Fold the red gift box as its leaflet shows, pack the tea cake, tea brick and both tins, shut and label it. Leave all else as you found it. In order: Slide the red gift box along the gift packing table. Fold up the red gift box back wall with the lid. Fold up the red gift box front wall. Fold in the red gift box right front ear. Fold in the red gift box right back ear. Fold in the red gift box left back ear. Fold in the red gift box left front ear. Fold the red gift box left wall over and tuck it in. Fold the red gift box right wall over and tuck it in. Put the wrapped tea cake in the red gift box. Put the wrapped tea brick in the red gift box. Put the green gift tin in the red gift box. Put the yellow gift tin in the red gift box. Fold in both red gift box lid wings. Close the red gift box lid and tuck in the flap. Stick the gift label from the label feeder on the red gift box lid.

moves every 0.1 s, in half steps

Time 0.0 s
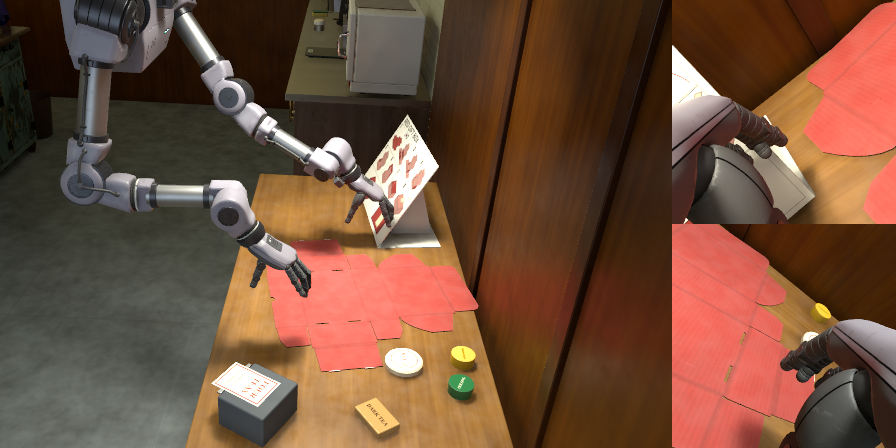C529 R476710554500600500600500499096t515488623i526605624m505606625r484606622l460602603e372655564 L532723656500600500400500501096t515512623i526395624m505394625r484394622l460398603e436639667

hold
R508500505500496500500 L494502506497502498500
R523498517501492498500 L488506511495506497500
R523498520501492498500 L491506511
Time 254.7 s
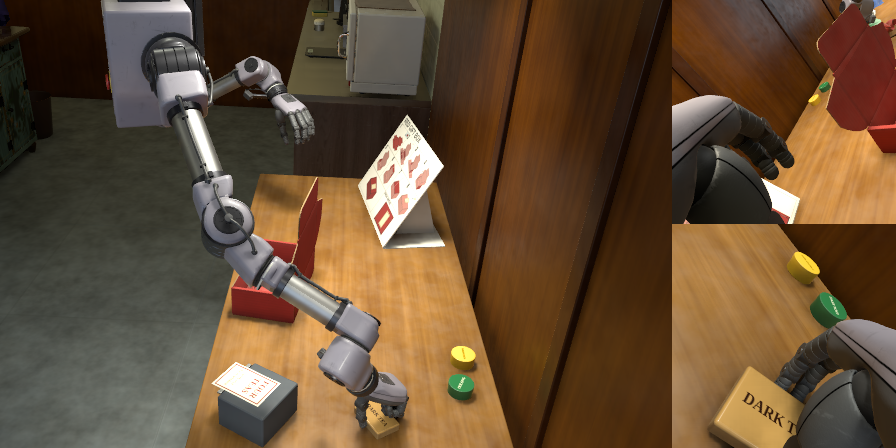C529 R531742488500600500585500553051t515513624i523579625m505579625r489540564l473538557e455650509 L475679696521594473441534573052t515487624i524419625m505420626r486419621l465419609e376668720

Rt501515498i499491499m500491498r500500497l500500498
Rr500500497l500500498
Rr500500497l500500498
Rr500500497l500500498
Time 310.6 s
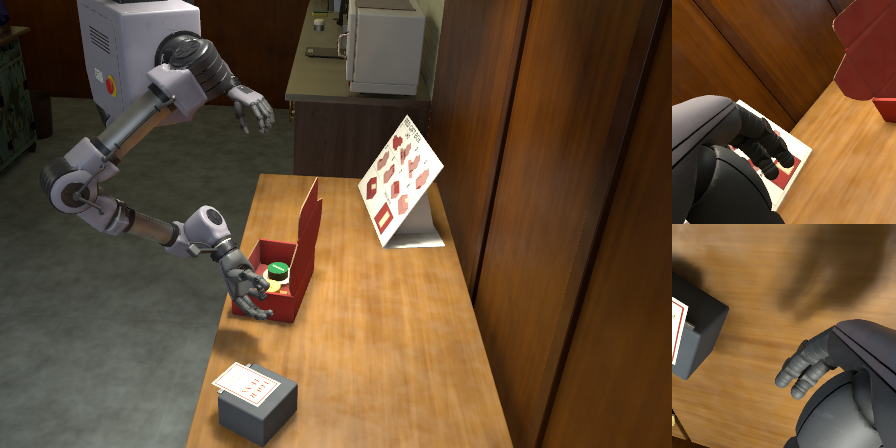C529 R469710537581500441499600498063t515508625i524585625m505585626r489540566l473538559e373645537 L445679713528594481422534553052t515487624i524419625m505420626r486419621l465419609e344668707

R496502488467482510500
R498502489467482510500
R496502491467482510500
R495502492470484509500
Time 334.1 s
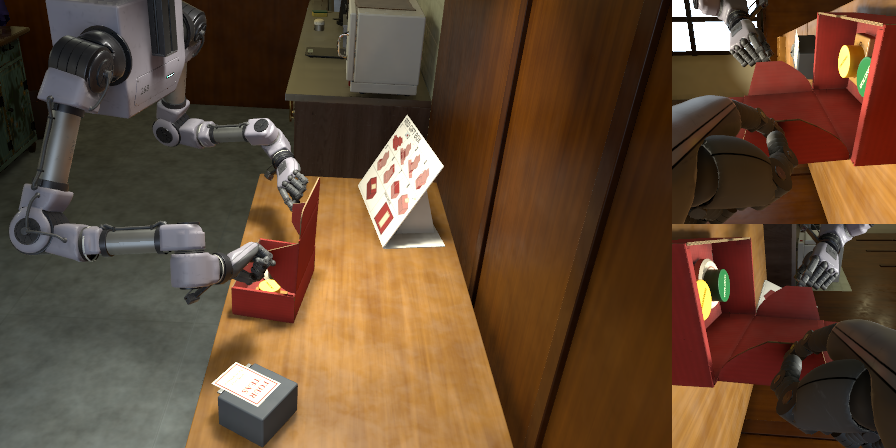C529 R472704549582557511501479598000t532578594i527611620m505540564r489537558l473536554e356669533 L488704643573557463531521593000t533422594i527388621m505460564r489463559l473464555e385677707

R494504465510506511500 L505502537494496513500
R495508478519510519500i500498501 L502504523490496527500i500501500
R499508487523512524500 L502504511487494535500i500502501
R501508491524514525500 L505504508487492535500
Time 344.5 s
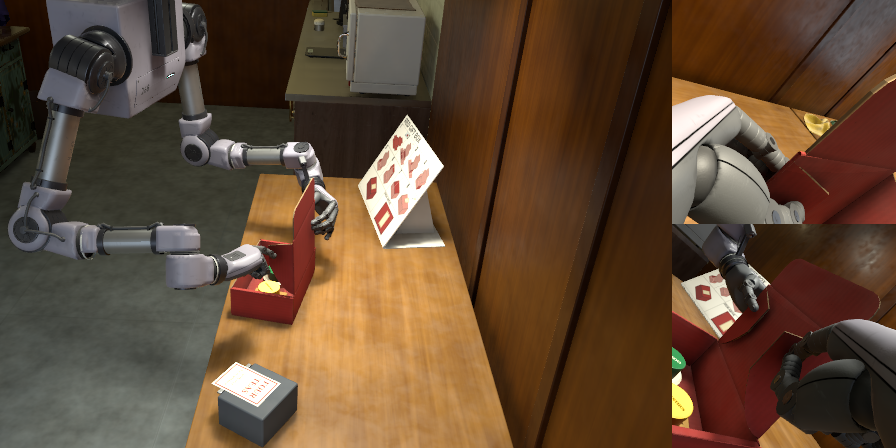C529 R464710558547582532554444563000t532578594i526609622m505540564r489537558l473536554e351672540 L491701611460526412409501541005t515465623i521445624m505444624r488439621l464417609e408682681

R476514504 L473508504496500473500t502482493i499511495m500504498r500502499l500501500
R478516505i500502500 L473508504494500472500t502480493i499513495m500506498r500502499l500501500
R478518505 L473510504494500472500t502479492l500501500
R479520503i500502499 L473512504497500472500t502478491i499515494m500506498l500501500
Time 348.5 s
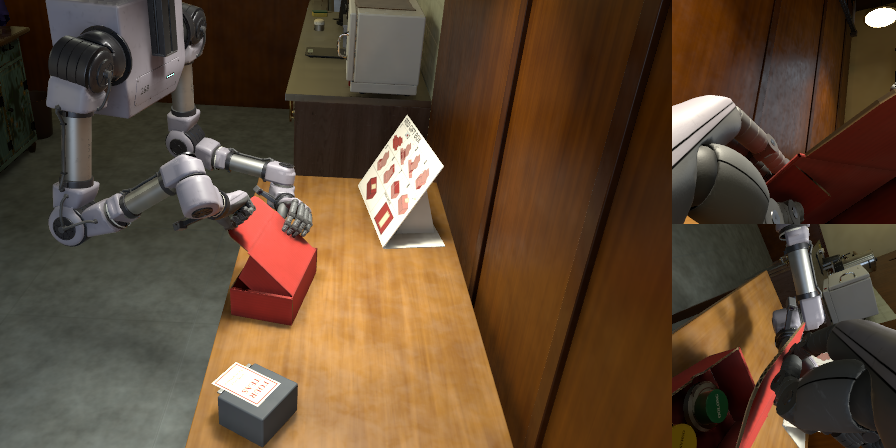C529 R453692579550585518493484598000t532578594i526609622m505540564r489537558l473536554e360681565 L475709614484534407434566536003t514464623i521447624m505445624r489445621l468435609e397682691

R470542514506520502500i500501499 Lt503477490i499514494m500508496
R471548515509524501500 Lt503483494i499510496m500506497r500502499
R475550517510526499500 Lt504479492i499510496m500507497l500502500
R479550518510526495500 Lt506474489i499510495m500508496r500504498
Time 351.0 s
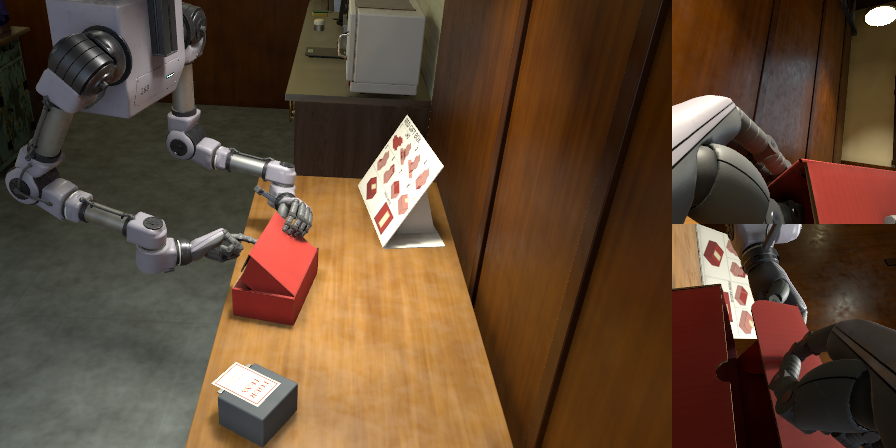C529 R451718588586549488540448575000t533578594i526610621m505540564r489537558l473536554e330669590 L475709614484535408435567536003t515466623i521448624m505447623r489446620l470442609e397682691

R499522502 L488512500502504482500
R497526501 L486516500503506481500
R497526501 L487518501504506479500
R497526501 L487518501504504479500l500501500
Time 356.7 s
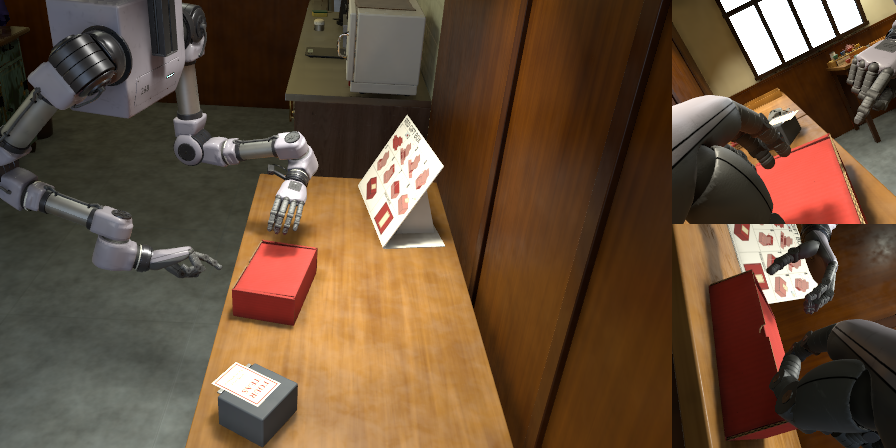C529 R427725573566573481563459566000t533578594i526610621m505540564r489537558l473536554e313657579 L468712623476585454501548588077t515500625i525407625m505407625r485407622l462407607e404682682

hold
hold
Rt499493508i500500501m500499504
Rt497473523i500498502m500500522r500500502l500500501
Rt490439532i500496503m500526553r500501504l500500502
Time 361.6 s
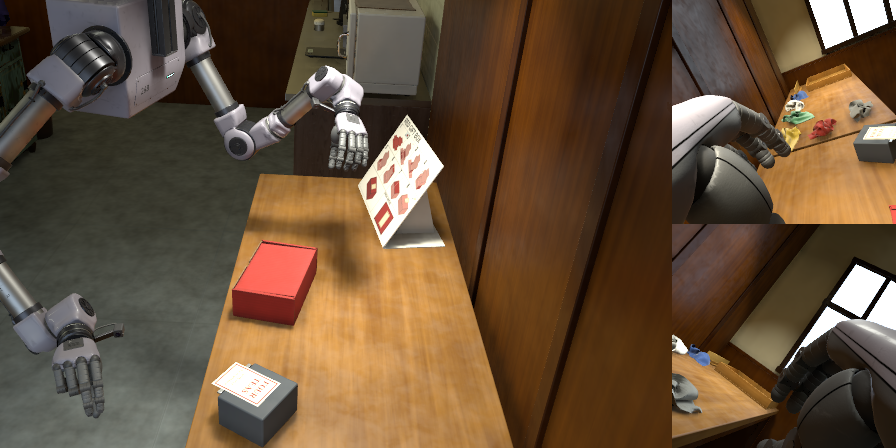C529 R404711455531564429526423442031t515524625i523570625m505570625r489540566l473538560e325648525 L506662616484588455473540588078t515500625i525407625m505407625r485407622l462407607e442671671

hold
B500500501
B495500507
B487500519
B477501532
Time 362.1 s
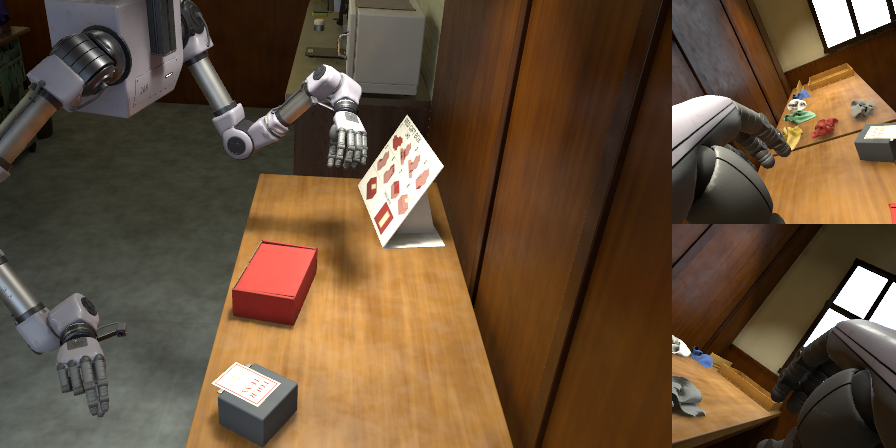C529 R406711456532564430527423442031t515524625i523570625m505570625r489540566l473538560e325648525 L505662619485588455471540587078t515500625i525407625m505407625r485407622l462407607e439671673

B467501546
B459500557
B453499566
B449499572
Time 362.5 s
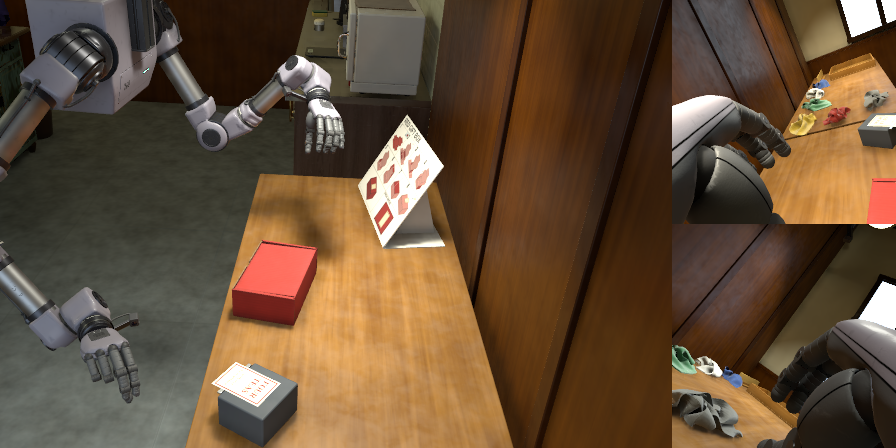C529 R417711467543564436536423447031t515524625i523570625m505570625r489540566l473538560e327648521 L489662643492588453458540582078t515500625i525407625m505407625r485407622l462407607e416671686

L498500499 B446499577
B445499578
B446499576
B450499571
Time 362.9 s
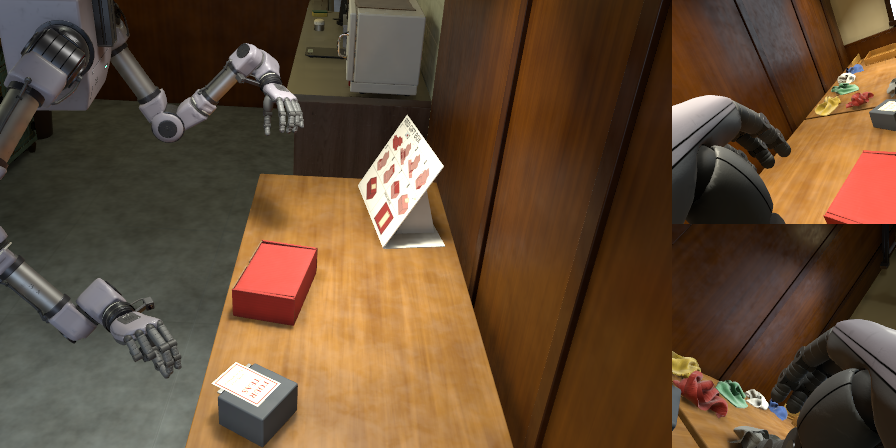C529 R430711485556564447547423457031t515524625i523570625m505570625r489540566l473538560e331648517 L460662673503588452441540570078t515500625i525407625m505407625r485407622l462407607e380671698

B455499564
B462499555
B468500545
B477501532
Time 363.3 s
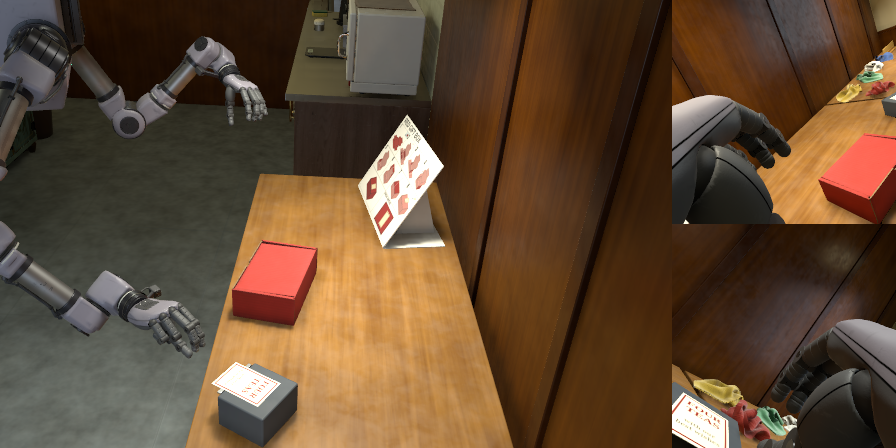C529 R437711498563564456553423464031t515524625i523570625m505570625r489540566l473538560e334648515 L438662688511588453431540560078t515500625i525407625m505407625r485407622l462407607e352671701

R503498499 B487501519
hold
hold
hold
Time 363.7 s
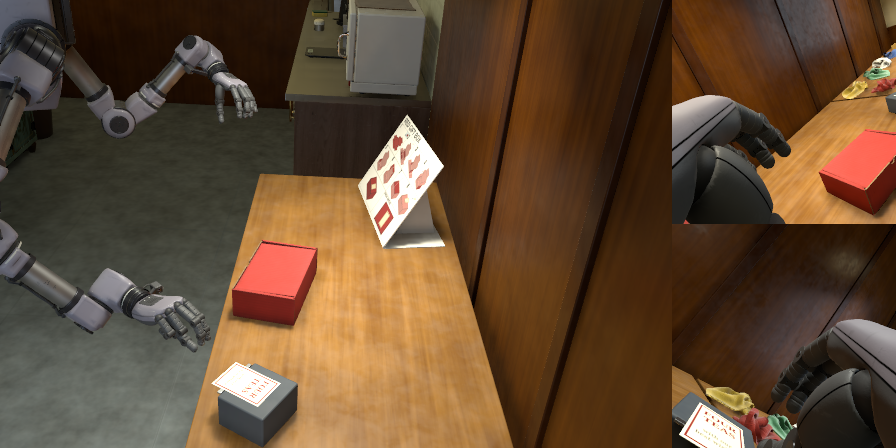C529 R439711502565564460555423467031t515524625i523570625m505570625r489540566l473538560e334648514 L431662693513588454428540556078t515500625i525407625m505407625r485407622l462407607e346671701

hold
hold
hold
R514524500498500496500
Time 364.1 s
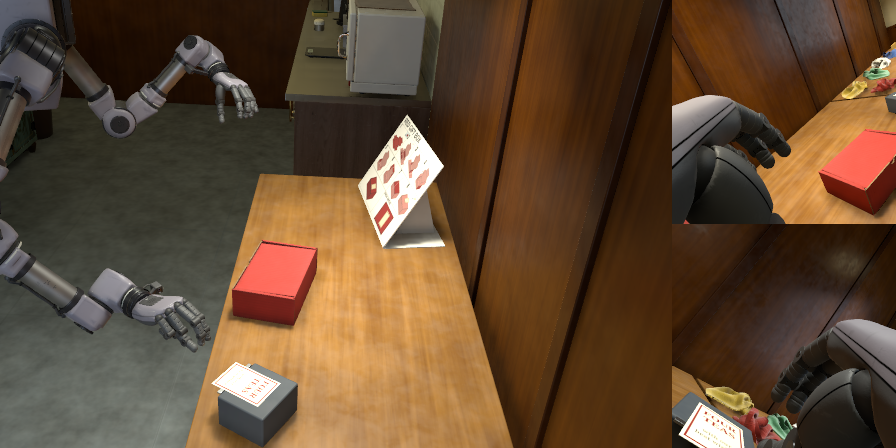C529 R439711502565564460555423467031t515524625i523570625m505570625r489540566l473538560e334648514 L431662692513588454428540557078t515500625i525407625m505407625r485407622l462407607e347671701

R529550499495498492500
R543566499495498490500
R548566495496498491500
R545548489
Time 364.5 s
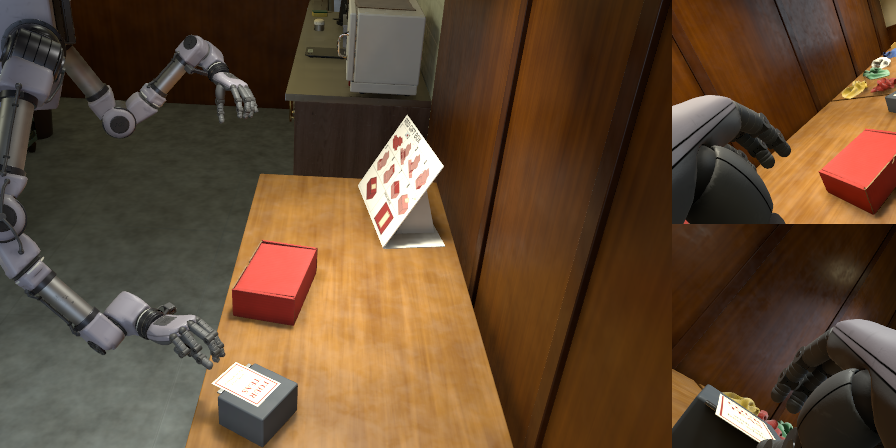C529 R447722501570558458550418470031t515524625i523570625m505570625r489540566l473538560e343661526 L431662693513588454428540557078t515500625i525407625m505407625r485407622l462407607e347671701

R536526485498500499500
R524508485
R515502488
R507500493
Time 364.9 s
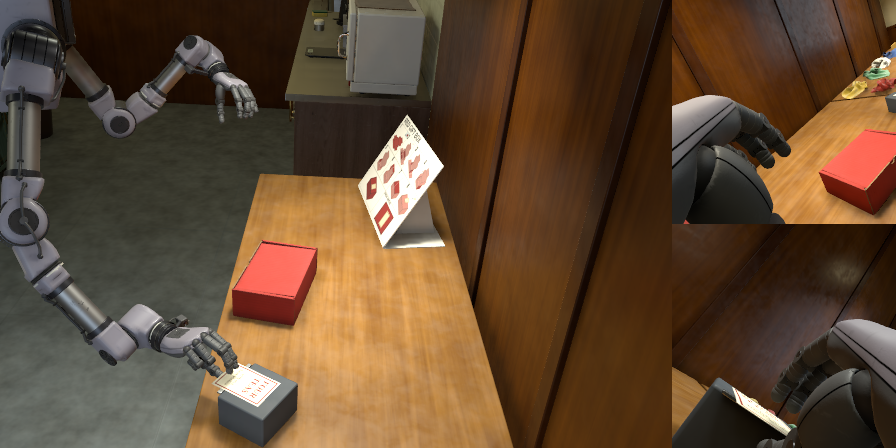C529 R453726499571557458549418471031t515524625i523570625m505570625r489540566l473538560e350664529 L431662692513588454428540557078t515500625i525407625m505407625r485407622l462407607e347671701

hold
hold
Rt500504500m500498500
Rt500507500i500497501m500495500
hold
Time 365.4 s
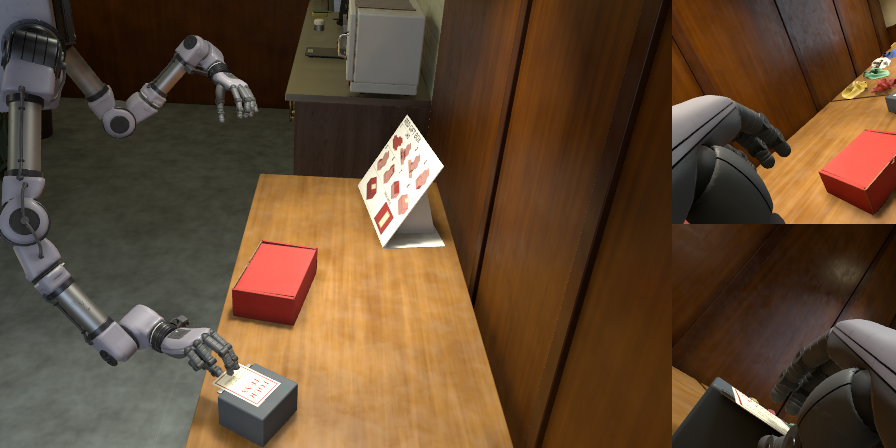C529 R453726498570557458549418471024t515529625i522569626m505567625r489540566l473538560e351664529 L431662692513588454428540557078t515500625i525407625m505407625r485407622l462407607e347671701

Rt500506500i500496500m500495500
Rt500505500i499494500m500495500
Rt500505500i499494500m500495500
Rt500505500i499494500m500495500
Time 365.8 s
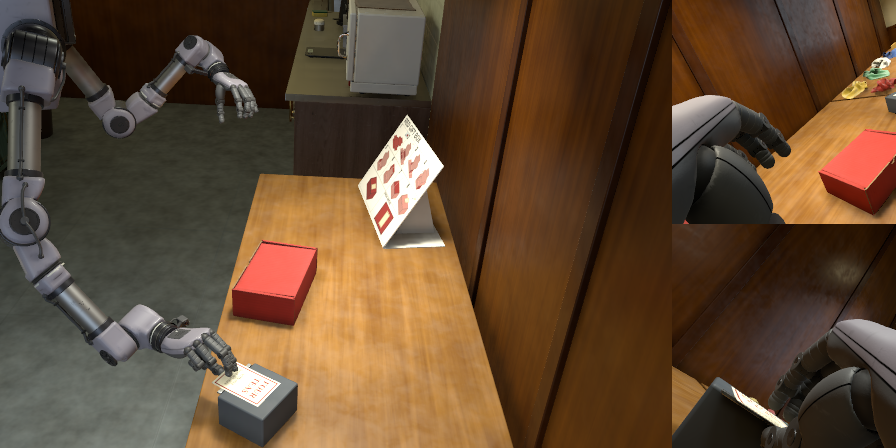C529 R453726498570557458549418471012t515535625i522562626m505561625r489540566l473538560e351664529 L431662692513588454428540557078t515500625i525407625m505407625r485407622l462407607e347671701

Rt500505500i499493500m500495500
Rt500505500i499493500m500495500
Rt500506500i499493500m500495500
Ri499494500m500495500
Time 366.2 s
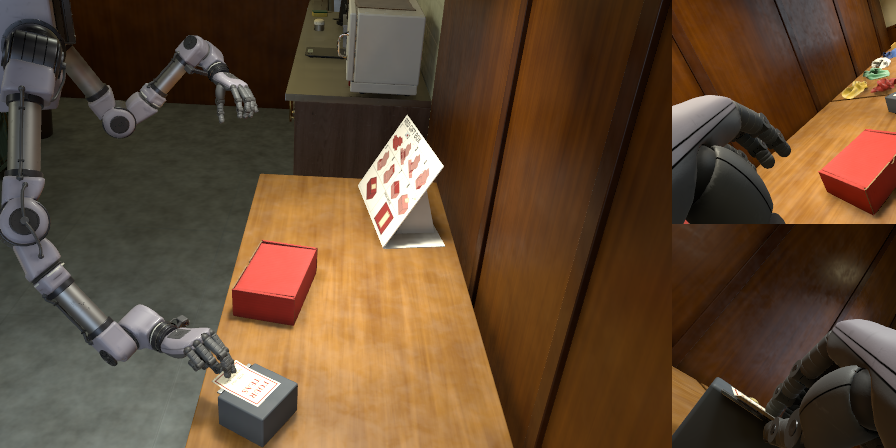C529 R453726498570557458549418471001t515540625i521555627m505555626r489540566l473538560e351664529 L431662693513588454428540557078t515500625i525407625m505407625r485407622l462407607e347671701

Rt500503499i500497499m500499500
Rt501508497i500495498m500498498r500500499l500500499
Rt501513495i500494497m500496497r500500497l500500497
Ri499493497m500495497
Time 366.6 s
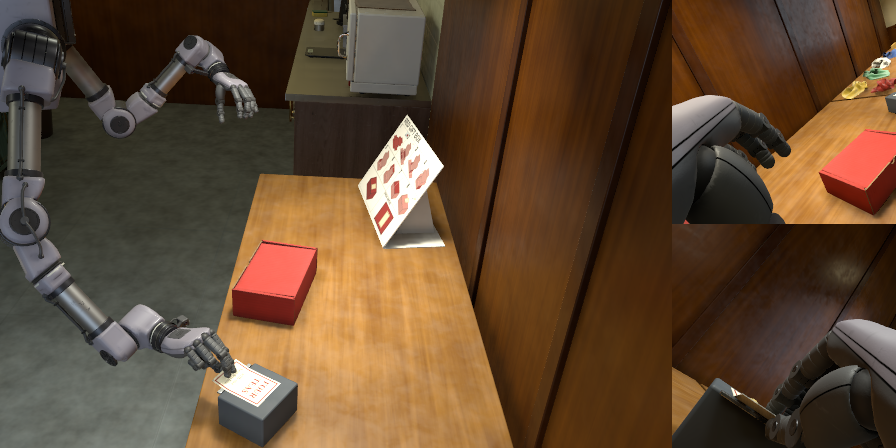C529 R453726498571557458549418471000t515542624i521555626m505555625r489540564l473538558e351664529 L431662692513588454428540557078t515500625i525407625m505407625r485407622l462407607e347671701

Rt501509497i499492497r500500497l500500497
R500502500r500500497l500500498
Rl500500498
R500502500502500501500r500500497l500500498
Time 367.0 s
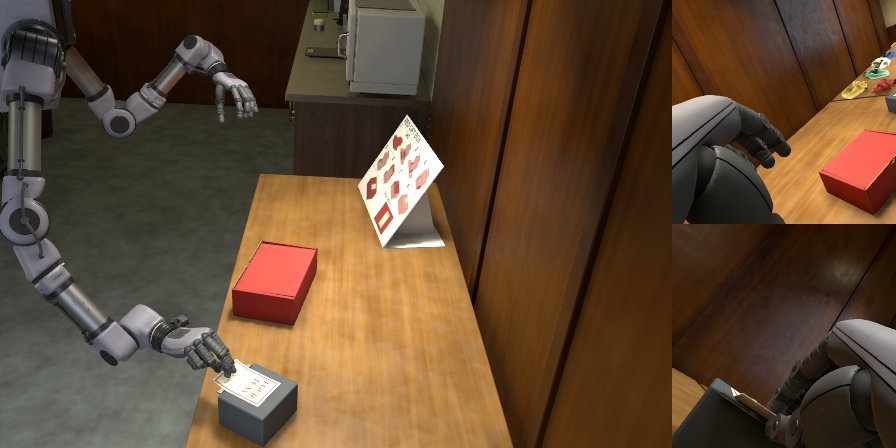C529 R453726498571557458549418471000t515542624i521555626m505555625r489540561l473538556e351664529 L431662692513588454428540557078t515500625i525407625m505407625r485407622l462407607e347671701

hold
R499502502r500501497l500501498
R495500504
R488496507
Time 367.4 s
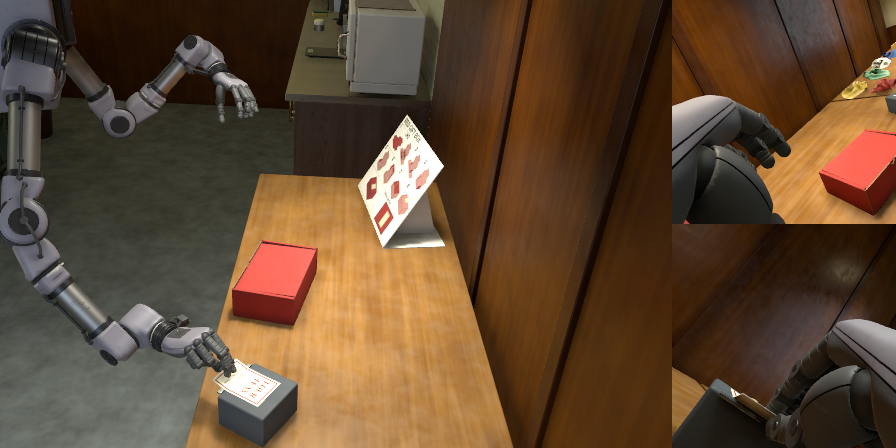C529 R453725498571557458549418471000t515542624i521555626m505555625r488541558l473538553e350664529 L431662692513588454428540557078t515500625i525407625m505407625r485407622l462407607e347671701

R481494511r500501498l500501498
R474492514
R473484516r500501499
R469476518r500501500l500501499
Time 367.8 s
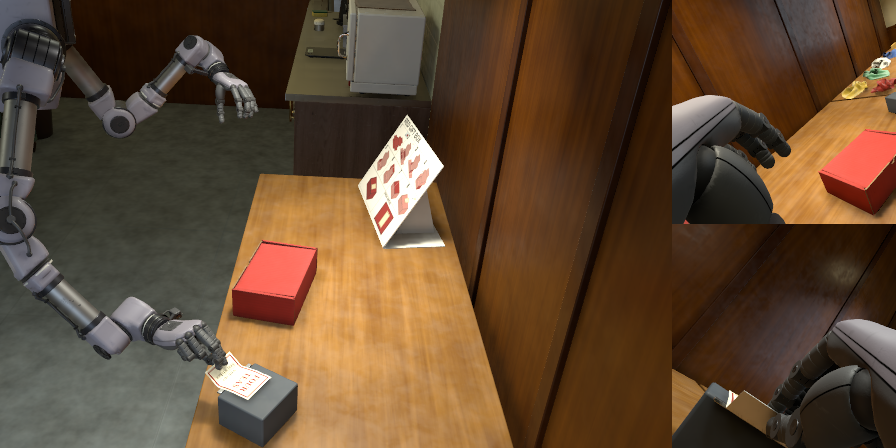C529 R448722501570558458549418470000t515543624i521554626m505554625r488542556l472539551e345662527 L431662692513588454428540557078t515500625i525407625m505407625r485407622l462407607e347671701

R464472522r500501500
R463470521
R469460518
R477452521
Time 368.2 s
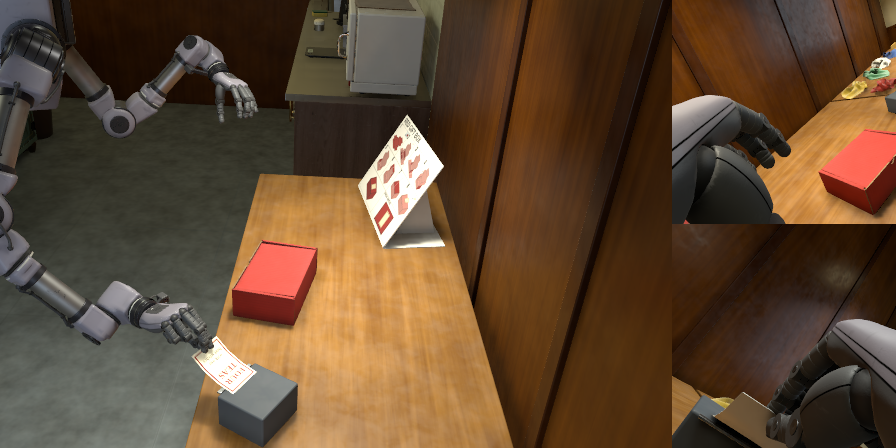C529 R441715506570558458550418470000t515543624i521554626m505554625r488543556l472540551e336657522 L431662693513588454428540557078t515500625i525407625m505407625r485407622l462407607e347671701

R487468551500496496500
R497492583502492494500
R511498602503490492500
R526490600501488491500
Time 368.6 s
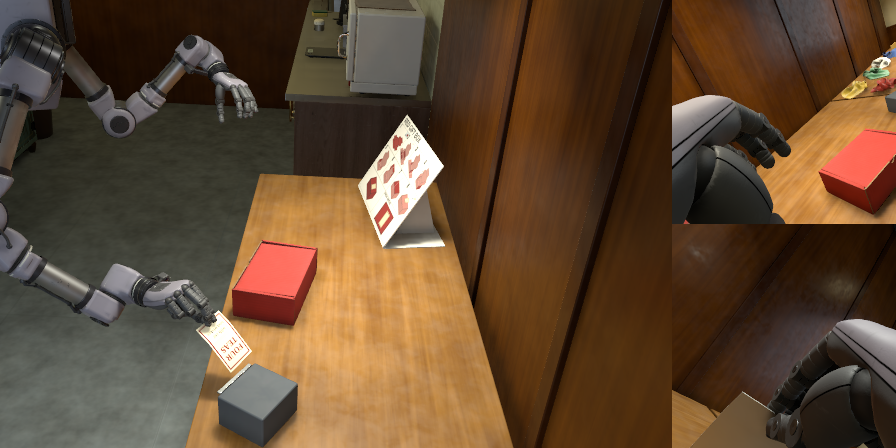C529 R441712521574556462548417472000t515543624i521554626m505554625r488543556l472540551e332659525 L431662693513588454428540557078t515500625i525407625m505407625r485407622l462407607e347671701

R538482593498488492500
R546478591498486492500
R550474589498486492500
R552470586497486493500
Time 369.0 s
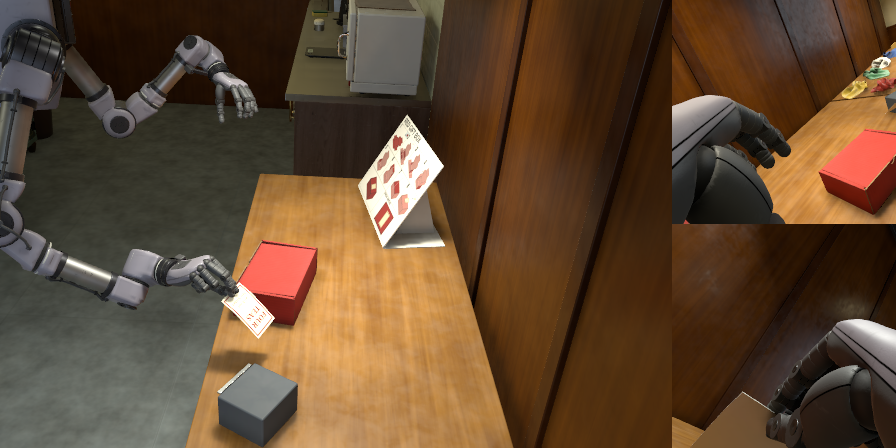C529 R451707543581550469545413478000t515543624i521554626m505554625r488543556l472540551e335667535 L431662693513588454428540557078t515500625i525407625m505407625r485407622l462407607e347671701

R550470584498486496500
R548470585498486496500
R545474586498486496500
R543476592498486496500
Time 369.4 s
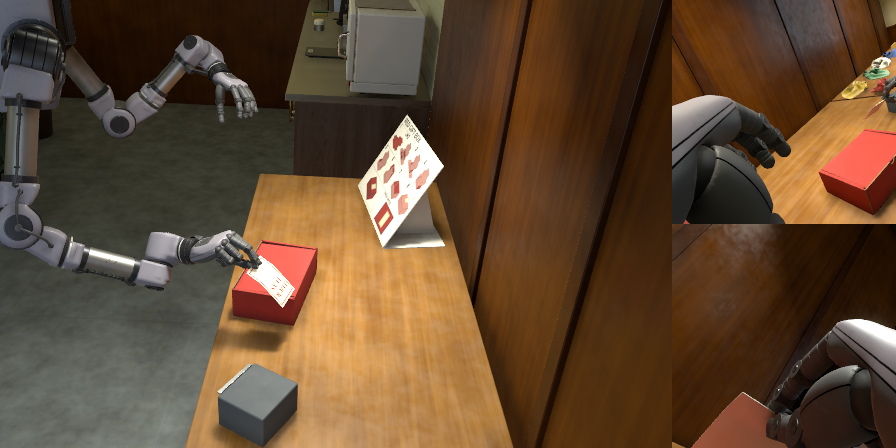C529 R462700562585547476544412484000t515543624i521554626m505554625r488543556l472540551e340673544 L431662692513588454428540557078t515500625i525407625m505407625r485407622l462407607e347671701

R538486593498488499500
R533496597497490501500
R529508599498490503500
R525516594498490506500
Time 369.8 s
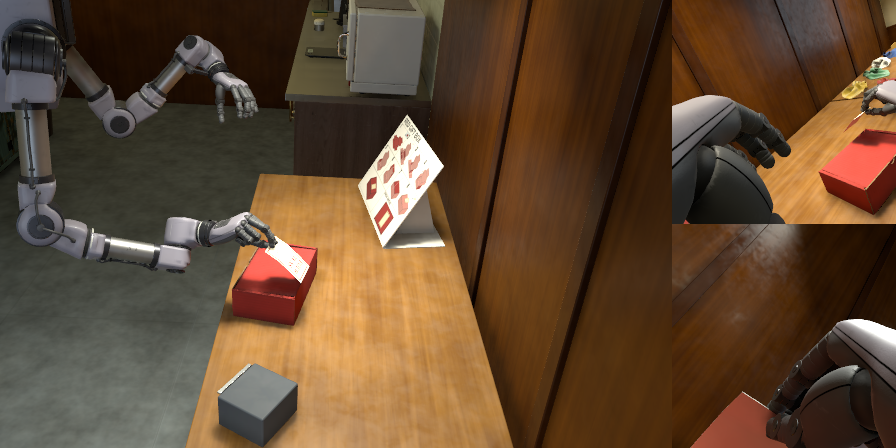C529 R468700580586547480545412488000t515543624i521554626m505554625r488543556l472540551e345679559 L431662693513588454428540557078t515500625i525407625m505407625r485407622l462407607e347671701

R516518572
R509514549501496503500
R504508524501496503500
R501504506
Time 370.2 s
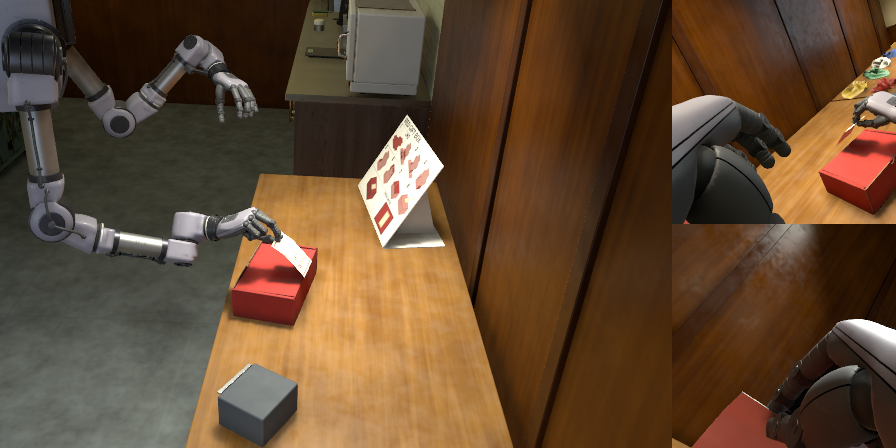C529 R470703592585549483548413490000t515543624i521554626m505554625r488543556l472540551e348681567 L431662693513588454428540557078t515500625i525407625m505407625r485407622l462407607e347671701

hold
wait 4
R501500498
hold
hold
